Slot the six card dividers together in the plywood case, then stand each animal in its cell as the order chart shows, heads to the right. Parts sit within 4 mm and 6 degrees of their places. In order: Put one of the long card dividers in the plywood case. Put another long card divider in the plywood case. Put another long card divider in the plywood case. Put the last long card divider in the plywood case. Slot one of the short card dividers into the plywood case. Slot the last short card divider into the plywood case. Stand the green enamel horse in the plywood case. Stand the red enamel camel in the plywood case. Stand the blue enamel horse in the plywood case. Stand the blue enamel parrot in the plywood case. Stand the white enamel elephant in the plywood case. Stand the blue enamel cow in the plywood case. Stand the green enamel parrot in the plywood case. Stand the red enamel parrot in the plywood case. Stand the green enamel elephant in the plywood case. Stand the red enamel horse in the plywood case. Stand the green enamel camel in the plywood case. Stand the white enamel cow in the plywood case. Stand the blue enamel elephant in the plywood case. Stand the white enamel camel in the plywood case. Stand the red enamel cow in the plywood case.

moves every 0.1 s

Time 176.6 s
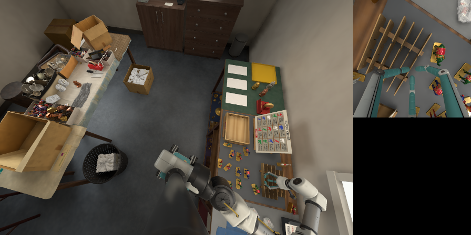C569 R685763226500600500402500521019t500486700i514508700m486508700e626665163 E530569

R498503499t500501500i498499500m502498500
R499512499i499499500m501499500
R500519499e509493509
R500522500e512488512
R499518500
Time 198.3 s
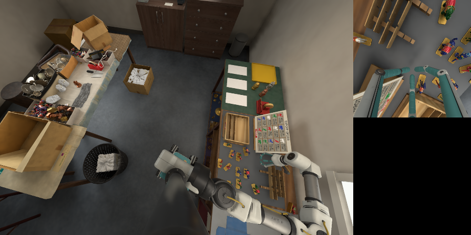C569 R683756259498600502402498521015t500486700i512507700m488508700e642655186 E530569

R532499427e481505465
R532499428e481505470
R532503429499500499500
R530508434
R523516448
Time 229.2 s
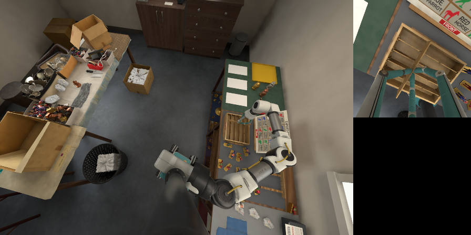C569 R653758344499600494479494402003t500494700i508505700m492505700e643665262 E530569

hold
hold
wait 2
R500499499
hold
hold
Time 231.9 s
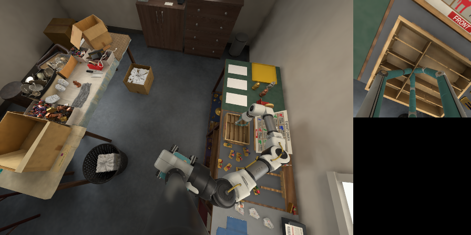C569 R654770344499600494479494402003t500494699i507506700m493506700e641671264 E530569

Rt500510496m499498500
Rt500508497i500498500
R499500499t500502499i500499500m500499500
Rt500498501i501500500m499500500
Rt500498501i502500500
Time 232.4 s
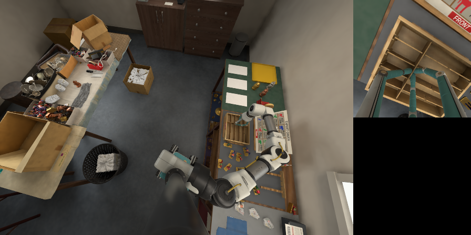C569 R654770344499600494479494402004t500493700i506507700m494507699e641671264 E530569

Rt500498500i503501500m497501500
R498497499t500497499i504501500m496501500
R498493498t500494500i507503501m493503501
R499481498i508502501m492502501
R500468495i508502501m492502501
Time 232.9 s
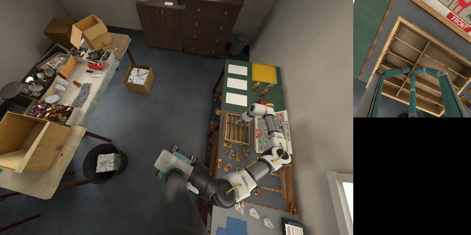C569 R653767344499600494479494402015t500486700i512508700m488508699e641670263 E530569

R506461479500502501500t500499500i507500501m493501501
R512463459500504501500i500499500m500499500e518480457
R519474440500509500500i497499500m503498500e520483440
R521485431500514500500e517487432
R522494427500521500500i498499500e513491431
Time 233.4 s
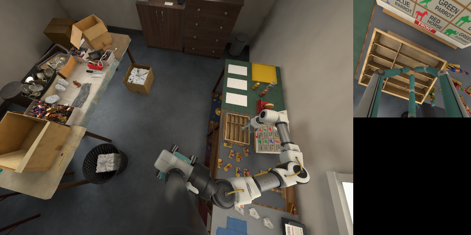C569 R660756323498600495467495406016t500486700i513508700m488507700e649662244 E530569

R523497426501525500500
R523498426501528500500
R523498426500529500500
R523499427500529500500
R524499427500529499500
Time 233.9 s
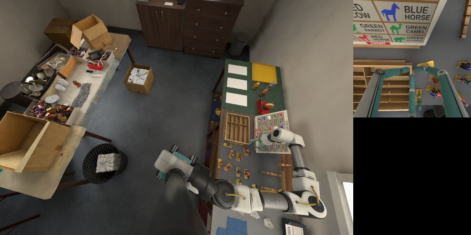C569 R671755292497600498432496427015t500486700i512507700m488507700e650659213 E530569

R527499428500529499500
R529498429500529499500
R533498431500529499500
R536498432500529499500
R539498434500529499500
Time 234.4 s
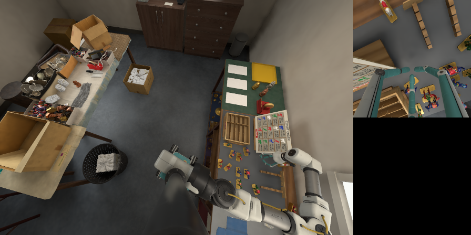C569 R685755262498600500407498463015t500486700i512507700m488507700e644656190 E530569

R541498436500529499500
R544498438500529499500
R547499440500528499500
R548498441500527498500
R549499442499524498500
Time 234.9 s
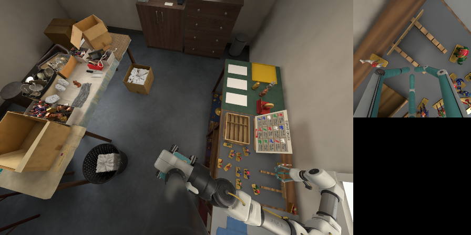C569 R706755236499600501400499505015t500486700i512507700m488507700e640654182 E530569

R547503443499519498500
R544508447499513499500
R534515459500508499500
R522519473
R510515487
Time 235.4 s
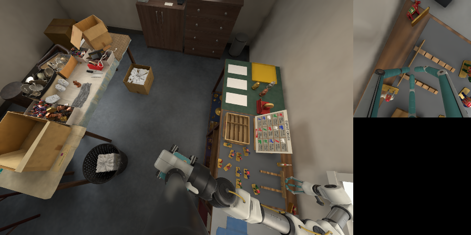C569 R722761218499600501402499521015t500486700i512507700m488507700e642657187 E530569

hold
hold
hold
R498507500
R499516500
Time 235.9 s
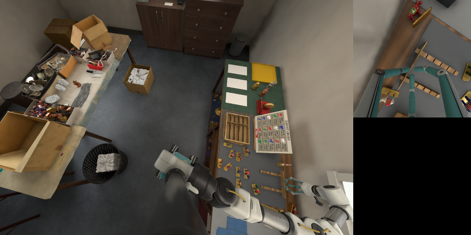C569 R723764217500600500402500521015t500486700i512507700m488507700e643658188 E530569

R499522500e507511519
R499521500
R498513500
hold
hold
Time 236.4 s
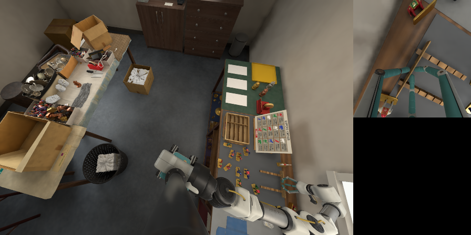C569 R723772217500600500402500521015t500486700i512507700m488507700e644661192 E530569

hold
R497498500
Rt500508499i495498500m505498500
hold
Rt500508499i496498500m504498500
Rt500507499
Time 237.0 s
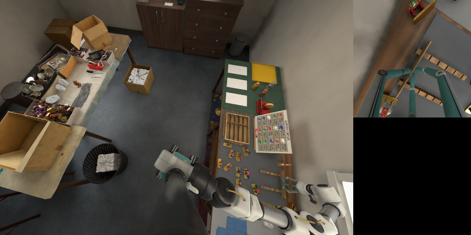C569 R723772217500600500402500521006t500493699i508506700m491506700e644661192 E530569

Rt500508499i498497499m502497499
Rt500509498i497495498m503495498
Rt500510497i496493497m504493497
Rt500511496i495492497m505491497
Rt500512495i495490497m505490497
Ri495489496m506489496
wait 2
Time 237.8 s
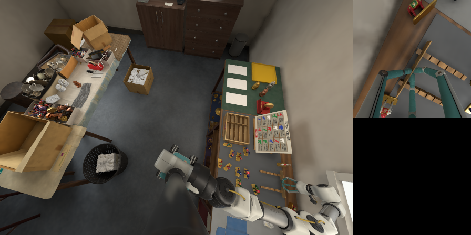C569 R723772218500600500402500521003t500494700i508505699m492505699e644661192 E530569

R497490500
R497482500
R498471500
R498464500
R497465500
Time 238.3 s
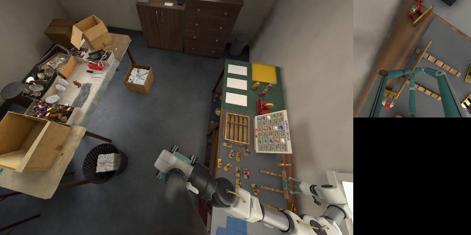C569 R723764217500600500402500521003t500494700i508505699m492505699e643659189 E530569

R497470500
R497480499
R498489500
hold
hold
hold
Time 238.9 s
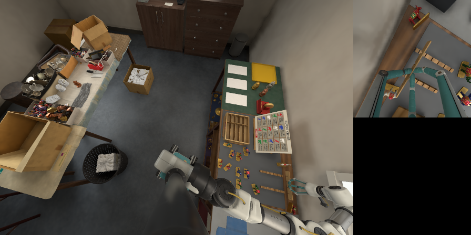C569 R723757217500600500402500521003t500494700i508505699m492505699e642657187 E530569

hold
R497498500
R496498501
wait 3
R491487506499499500500
R482478514499498500500
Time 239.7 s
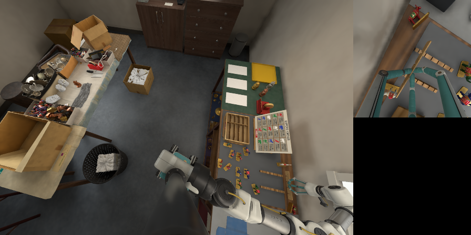C569 R722756218500600500402500521003t500494700i508505699m492505699e641656186 E530569

R466475529500493500500
R452482541500488500500
R443489550500481500500
R440495554500475501500
R440497556501470501500
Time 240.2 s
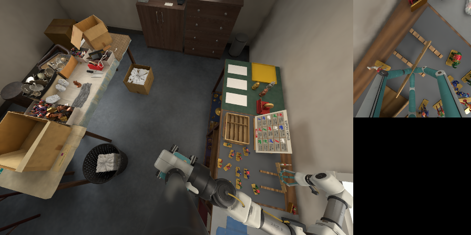C569 R704749235501600499400501501003t500494700i508505699m492505699e638653178 E530569

R441499557501467501500
R444498559501466501500
R446499561500466501500
R450499563500467501500
R453499565500467501500
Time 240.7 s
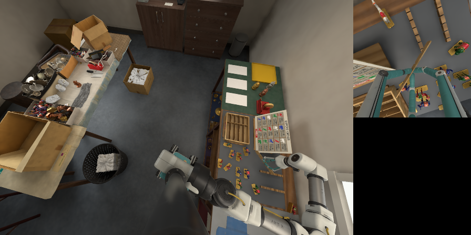C569 R680750261500600500412500452003t500494700i508505699m492505699e641654184 E530569

R456499568500467502500e519508543
R459498570500466501500e518506549
R463498571501467501500e517505556
R464498572501467501500e515504561
R465499572500468500500e512505565
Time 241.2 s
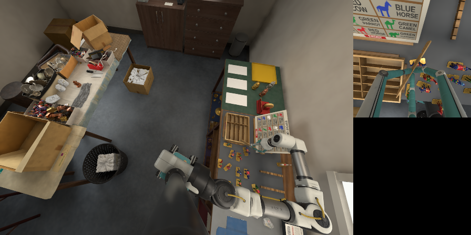C569 R663750291498600499446499416003t500494700i508505699m492505699e648657206 E530569

R466500572500470500500
R466505571501476500500
R468510566501482500500
R475518550501490500500
R483522533500495500500
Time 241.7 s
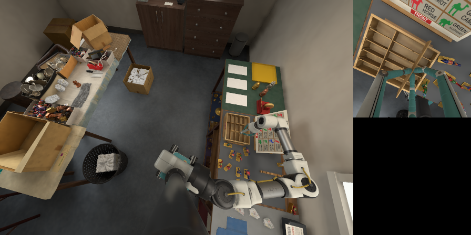C569 R650753319499600499477498403003t500494700i508505699m492505699e650660233 E530569

R491518515
hold
hold
R499499499
hold
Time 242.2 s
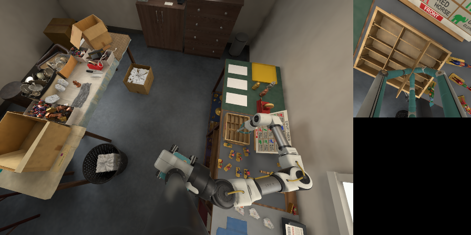C569 R648758323498600499479498402003t500494700i508505699m492505699e649662238 E530569

hold
hold
R499499499
R500499499
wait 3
R499504500
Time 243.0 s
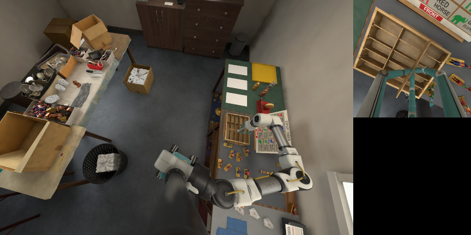C569 R648758323498600499479498402003t500494700i508505699m492505699e649662238 E530569

R499510500
R499516500
R499516500
R499511499
hold
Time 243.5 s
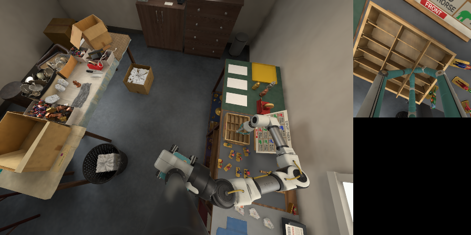C569 R648764323498600499479498402003t500494700i508504699m492505699e649665239 E530569

hold
hold
R499503500
R499507500
R499510499
